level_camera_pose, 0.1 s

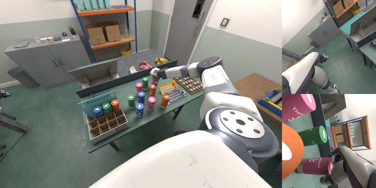R 140 596 743, 25 81 54, -80 -14 59, 49, tips 15 3 124, 15 90 126, 6 44 74, -10 40 66, -21 39 60. L -688 385 272, 0 100 0, 53 0 -85, 96, tips 15 12 123, 21 -106 124, 4 -106 125, -13 -107 122, -28 -104 102. Base. Camera 735, 0 76 65, 100 0 0
R535649436525581554420486559049t500500500i500500500m500500500r500500500l500500500 L328596318500600500553500415096t500500500i500500500m500500500r500500500l500500500 B500500500

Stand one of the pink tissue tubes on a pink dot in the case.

R535649436525581554420486559033t500511500i500489500
